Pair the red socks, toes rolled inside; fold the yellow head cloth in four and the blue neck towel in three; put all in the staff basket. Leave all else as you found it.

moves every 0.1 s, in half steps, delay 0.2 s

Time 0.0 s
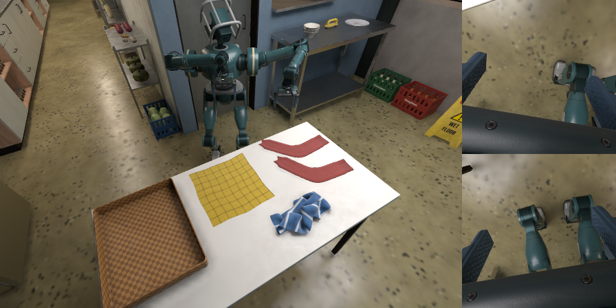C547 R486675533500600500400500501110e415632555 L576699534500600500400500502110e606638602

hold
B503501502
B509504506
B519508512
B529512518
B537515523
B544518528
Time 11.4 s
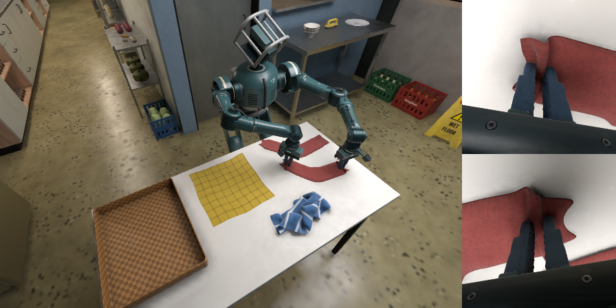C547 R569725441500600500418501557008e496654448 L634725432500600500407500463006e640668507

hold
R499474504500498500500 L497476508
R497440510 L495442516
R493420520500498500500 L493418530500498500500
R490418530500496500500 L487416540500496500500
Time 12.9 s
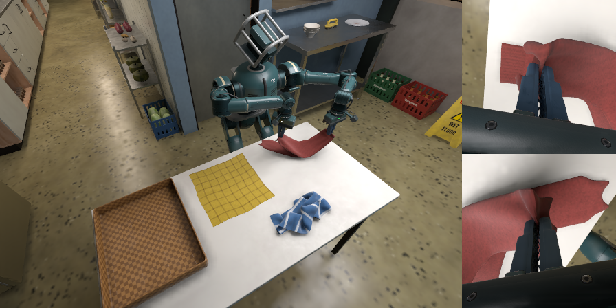C547 R560699469500600500410500544004e487638451 L623699471500600500412500452004e658657534

R492582521 L491584531e511528526
R496584509 L496586515500498500500e506526515
R499574504 L500574507e504524505
R500556503 L499556504
R499530502 L499530502
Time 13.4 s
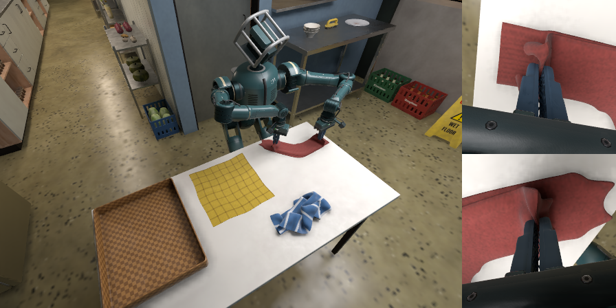C547 R557719476500600500409500541004e489644449 L620720481500600500414500449004e662665543

L500510500
hold
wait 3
R493504502502498501510 L508504503503500500510
R486504505502498501524 L512504507503500500524
R485502506 L516504509
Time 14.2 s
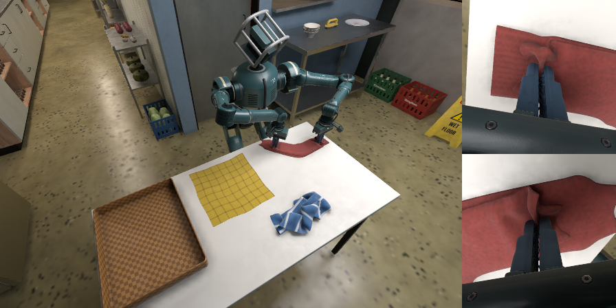C547 R557724476500600500409500541004e490648448 L619724481500600499414500449004e662667544

R485502506499500502530 L514504508500500500526
R485504506 L514506508
R486498505 L511500508
R493468502 L506468505
R496436499502502501500 L499436502500502500500
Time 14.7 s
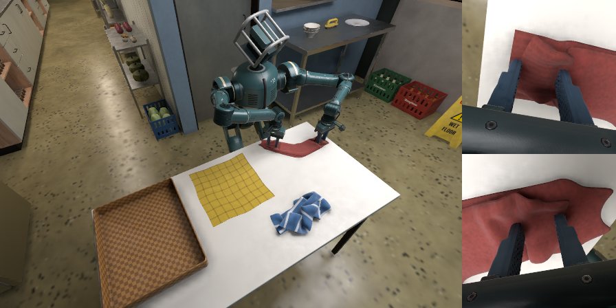C547 R553724478500600499409500540039e488648448 L623725484500600500414500448042e663667547

R488414496500506500500 L471424498500510500500
R474410488500510500500 L441430495501520498500
R451422478502518501500e428462516 L416448495500528497500e481470438
R430438470502528501500 L404466495500534497500e473470432
R419452464500534500500 L396476494500536497500
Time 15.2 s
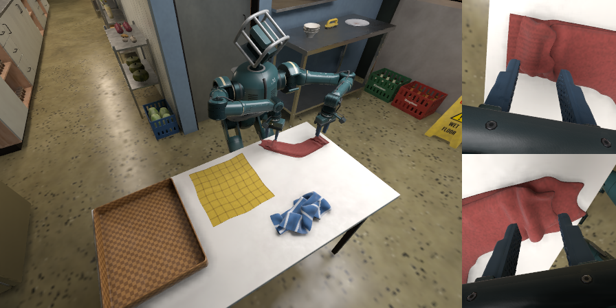C547 R549707477500600499410500544043e480640450 L618710484500600500410500456042e662663544

R416462462500534500500 L396482494501536498500
R413468462502534501500 L396488494501536498500
R413474462502536501500e405510536 L398494493500536497500
R412480461500536500500e411514541 L398502493500536497500
R413482462499536502500 L396510494500536500500
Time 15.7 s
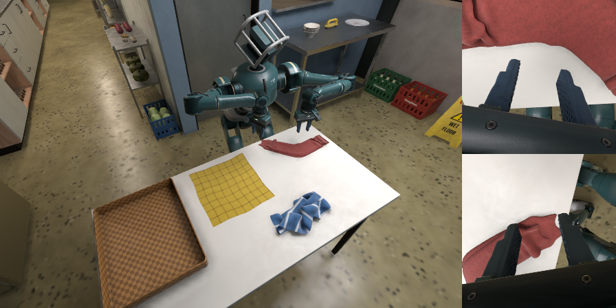C547 R528694467500600500428500569043e453638457 L590703482503600499401503488042e652656522

R415486463500534503500 L396518494501536498500
R419488464500532503500 L399522494500536497503
R433492469500528500500 L402528494500534497500
R450496477500520500500 L410532497501532498500
R472498487500510503500 L427530497500526500500
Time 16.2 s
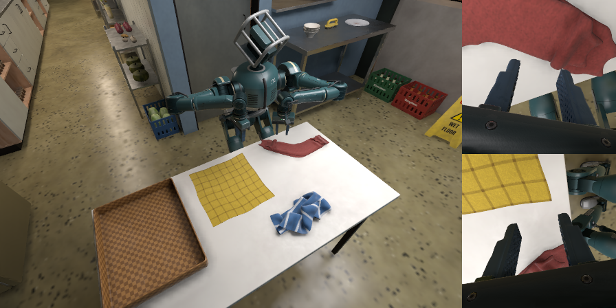C547 R504689456500600501455499589043e431644468 L561706480506600498403506523044e631655501

L448524496500518500500
L474514498500510500500
hold
hold
hold
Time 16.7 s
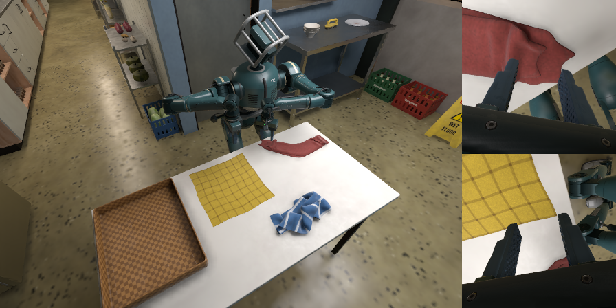C547 R497688453500600501463499593043e426647471 L544713479507600498410508543045e615659492

L506526505e506506502
L514550508
L514552508499498502500
L511542506
L506524505
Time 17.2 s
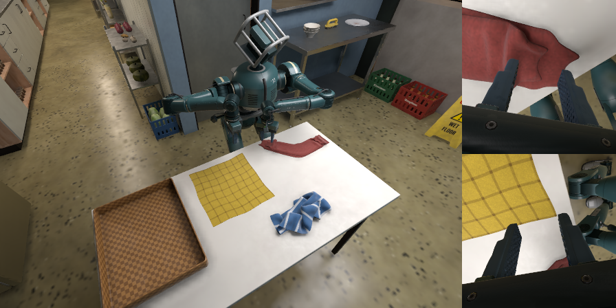C547 R497688453500600501463499593043e426647471 L546719480507600497410507543045e616661493

L502508501
hold
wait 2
L500502500
L500506500
L500508500
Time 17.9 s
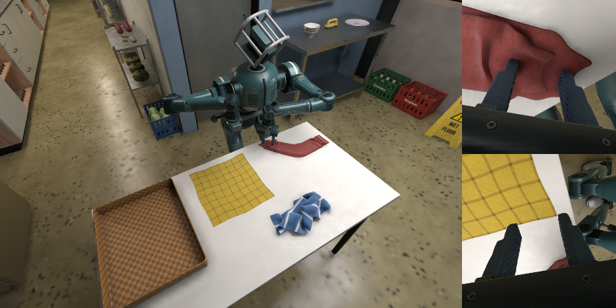C547 R497688453500600501463499593043e426647471 L547724481506600497410507542045e618664493

L500506500500500500484
L507506498
L511508496500500500470
L514508495
L515506494500500497460
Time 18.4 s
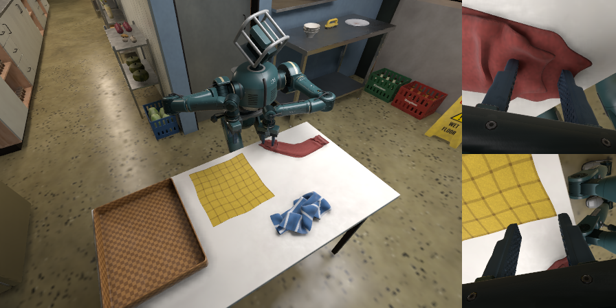C547 R497688453500600501463499593043e426647471 L547725481506600497410506542045e619665494

L515506494500500497460
L513506492500500500466
R500500500 L508506496500500500500
hold
hold
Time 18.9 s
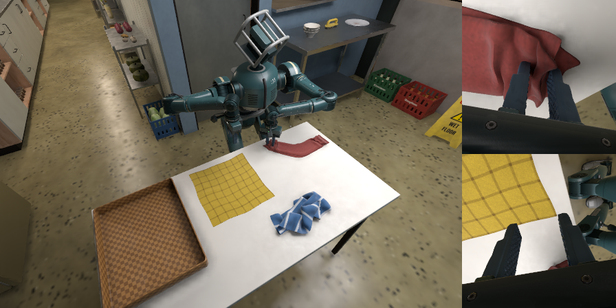C547 R497688453500600501463499593043e426647471 L550725480506600497410506542016e621665495

hold
L504480498502500501500
L511458496504502505500
L522448491506502512500
L532450487510500520500
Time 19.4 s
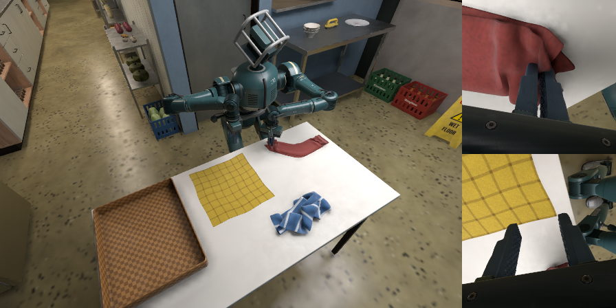C547 R497688453500600501463499593043e426647471 L551723479506600497410506542005e622664495

L542468481512498524500
L545490477512500527500
L544518478512498527500
L539538482512496524500
L528544489508496516500
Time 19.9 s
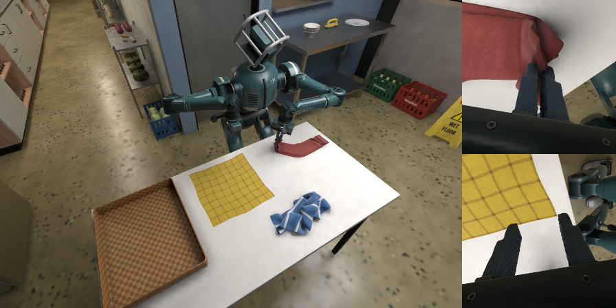C547 R497688453500600501463499593043e426647471 L560714475487599506411485543005e635665504

L518538493504498508531
L508522496
L502508497
L501502498
L503500500
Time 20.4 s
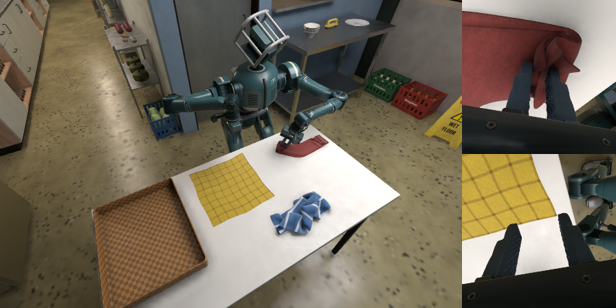C547 R497688453500600501463499593043e426647471 L567722472473596512413471539021e642674510

hold
L503498500
L503478500496500489500
L500458500490500477500
L497454500486500472500
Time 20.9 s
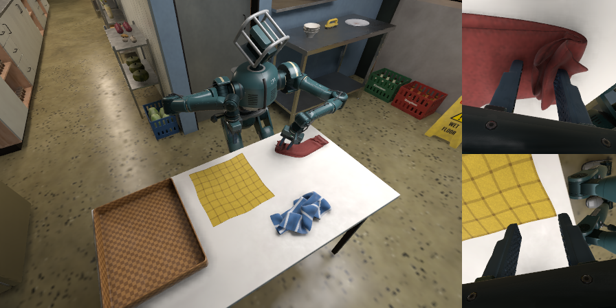C547 R497688453500600501463499593043e426647471 L567722472474596512413471539036e642674510

L498462499487500470500e471442476
L497476500487500470500e466452475
L495488504487500470507e464464475
L488496506486500472500
L481500508486500472513
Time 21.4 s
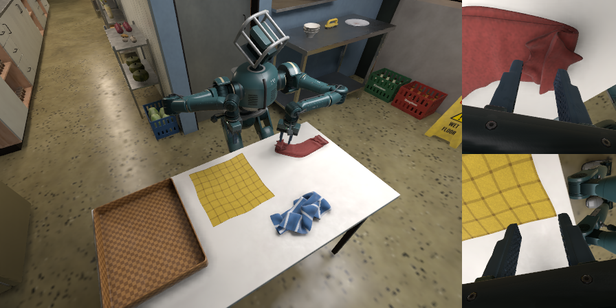C547 R497688453500600501463499593043e426648471 L567713472499600501409499541036e636661504

L473502512489502472500
L472502511489502474500
L482500507494500485500
L495500504498500496500
hold
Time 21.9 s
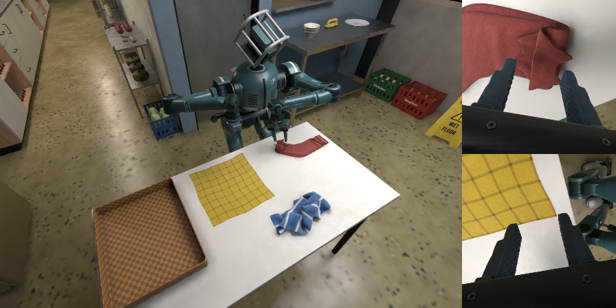C547 R497688453499600501463499593043e426647471 L562713474525596489413528540050e622654496

hold
L501524498
L502546497
L502548497500502500500
L501538498
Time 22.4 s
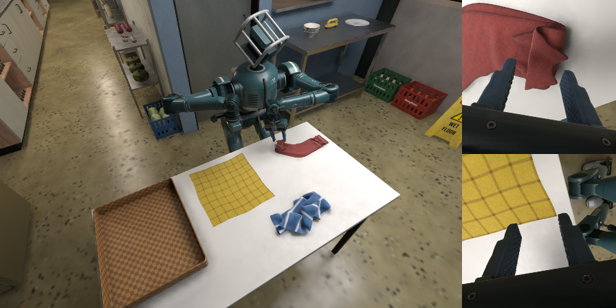C547 R497688453500600501463499593043e426647471 L561715475527595488413530540050e620655495

L500522500
hold
hold
hold
hold
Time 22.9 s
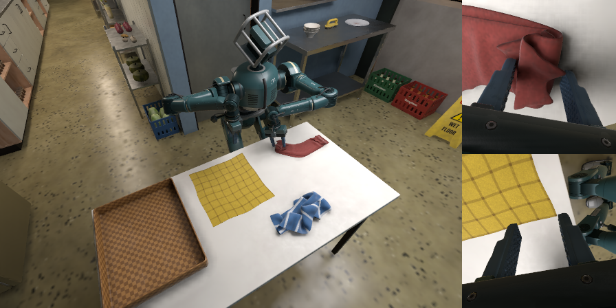C547 R497688453500600501463499593043e426647471 L562723474527596488413530540050e620659495

L500502500
hold
L500504500
L504504498500500500483
L508506496
L512506494500500500471
L514504495
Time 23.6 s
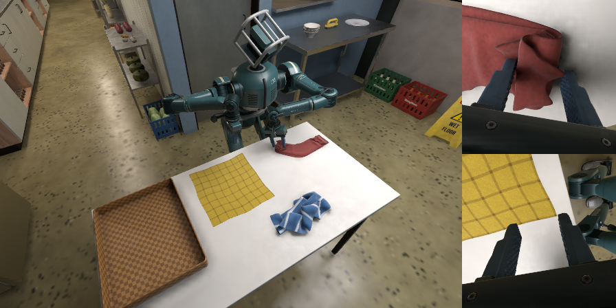C547 R497688453500600501463499593043e426647471 L562723474527596488413530540046e620660495

L514506495500500500490
L512506494500500500490
L509508494500500500491
L506506495500500500492
L504504498500500500495
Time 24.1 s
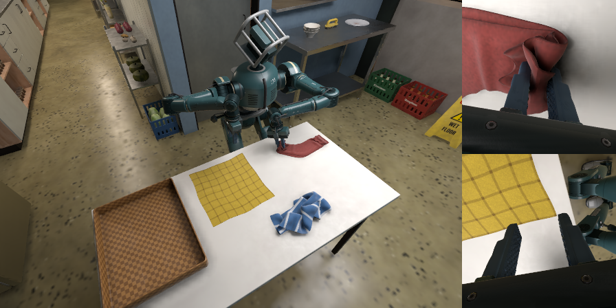C547 R497688453500600501463499593043e426647471 L565725473527596488413529541015e623660496

hold
hold
L507476498502498504500
L516452492504496508500
L528446489505492514500
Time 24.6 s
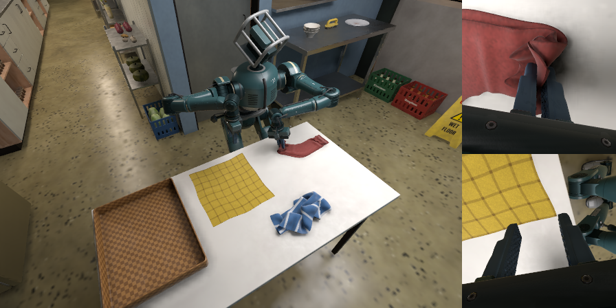C547 R497688453500600501463499593043e426647471 L566725472527596488414529541007e624661496

L539450485508486519500
L544460481510484523500
L545474484509480524500
L541490489506476525500
L536500492503472522500
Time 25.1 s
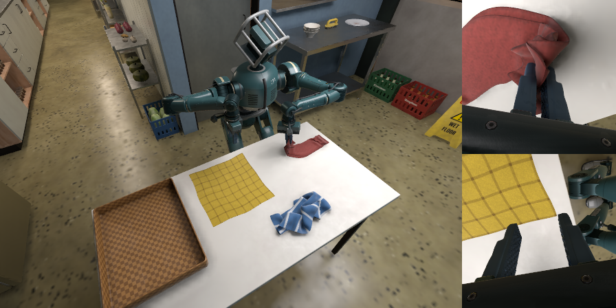C547 R497688453500600501463499593043e426647471 L574712469513599496407514533007e635658504

L532508494502470517500
L528512496501470516500
L524514498501468516500
L523516500502468514500
L522518501502468511500e524512528
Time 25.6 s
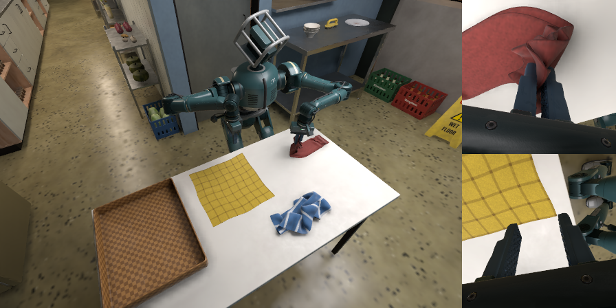C547 R497688453500600501463499593043e426647471 L584712467494600499401494508007e646663514

L522522501500468510500e524512531
L520528503500468510500e523514532
L518528503498470509529
L510516503498482503500
L506506502
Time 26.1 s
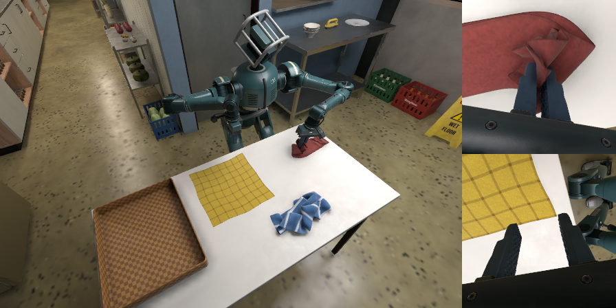C547 R497688453500600501463499593043e426647471 L590718467483598497404482477007e652667522

hold
L503500500
hold
L502494501501500498500
L502466501504500488500
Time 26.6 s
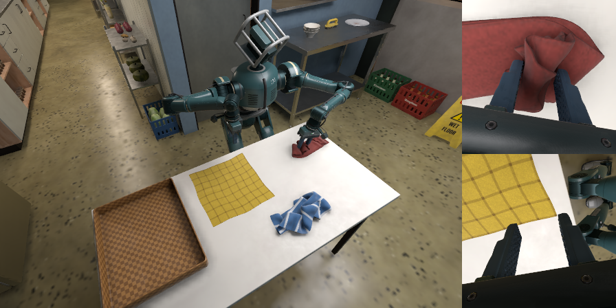C547 R497688453500600501463499593043e426647471 L592720467481598494407481470036e654668525

L499440502509500474500
L494450501510504467500
L490474500507508465506
L481490498504516468500
L474500498503526472509
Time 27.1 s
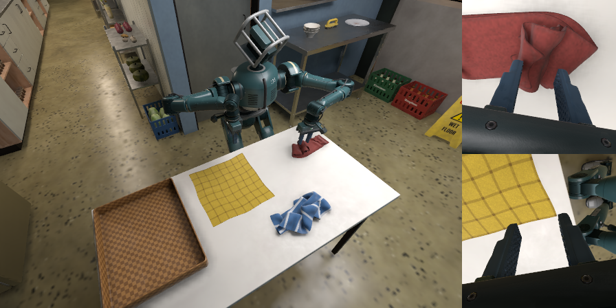C547 R497688453500600501463499593043e426647471 L591711468498600499404498471036e649661518

L468506499502530477500
L464508498503532480505
L463508499505534484500e454488465
L466510499504532485500e459488471
L478506499500520493500
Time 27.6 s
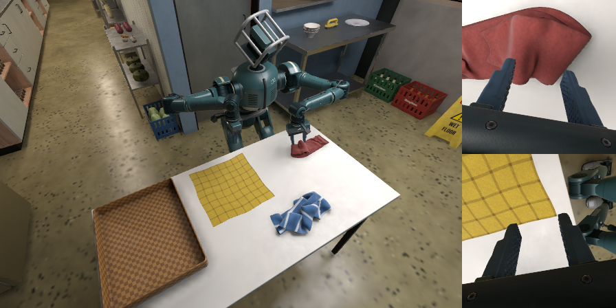C547 R497688453499600501463499593043e426647471 L584711467523597499403523494052e636656505

L493502500501506498500
hold
hold
L504526501
L510548503499498502500
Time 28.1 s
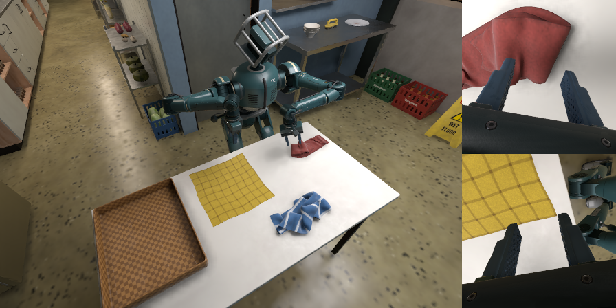C547 R497688453500600501463499593043e426647471 L580712467530595497405530509052e631654501

L513550502
L509540502500498500500
L503522502500498500500
L502508501
hold
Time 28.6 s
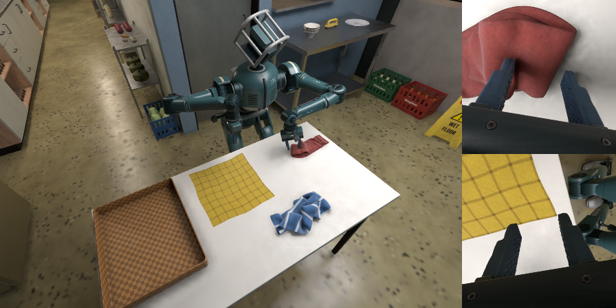C547 R497688453500600501463499593043e426647471 L582722467529596498405529508052e633660502

hold
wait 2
L500502500
L500504500
L500504500500500500482
L506504499
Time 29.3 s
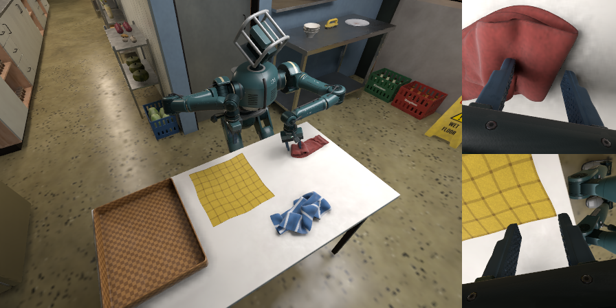C547 R497688453500600501463499593043e426647471 L582723468529596498405529508052e633661502

L511506498500500500467
L514506498
L514506498500500500490
L513506500500500500490
L513506500500500500490
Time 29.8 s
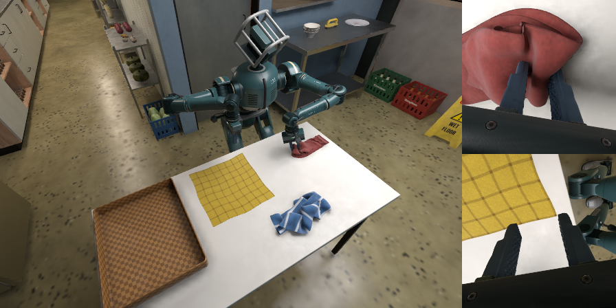C547 R497688453500600501463499593043e426647471 L584724467529596498405529507020e634661503

L510504500500500500491
L504504501500500500493
L502506501500500500495
hold
hold
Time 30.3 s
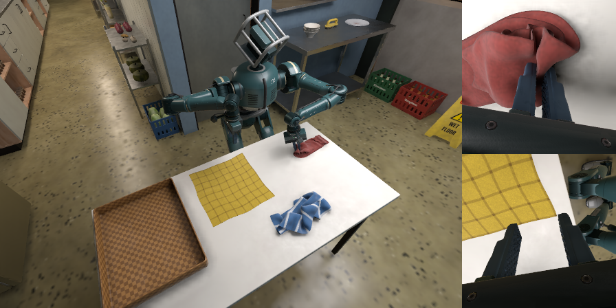C547 R497688453500600501463499593043e426647471 L586724467529596497405529508008e636661504

hold
L503486500502486504500
L507472498502472507500
L511468498502468507500
L514466501501468506500
L516466502498468506500
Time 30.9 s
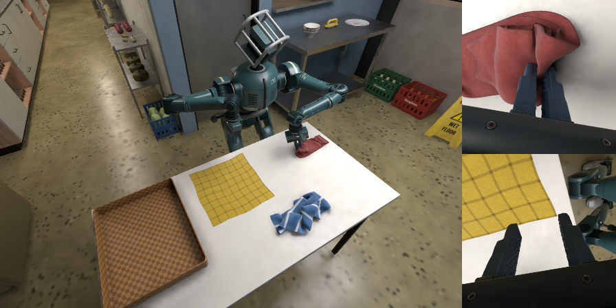C547 R497688453500600501463499593043e426647471 L587721467526596502404526495007e637661505

L519470504498468506500
L523474510497468510500
L527478510496470515500
L532482514494474518500
L537486518490476520500
